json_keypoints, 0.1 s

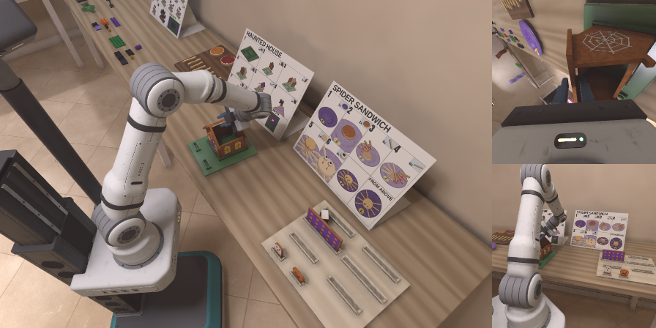R 348 412 128, -61 44 -65, 29 -64 -71, 21. Base. Camera 433 -427 912, -1 62 -78, 100 -5 -5
{"arm": {"points": [421.2, 359.1, 206.5, 341.5, 425.7, 142.8, 353.6, 399.3, 113.5]}, "base": [0.0, 0.0, 0.000]}

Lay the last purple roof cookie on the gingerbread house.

{"arm": {"points": [422.5, 358.2, 208.1, 343.4, 423.6, 143.2, 354.2, 399.8, 116.7]}}
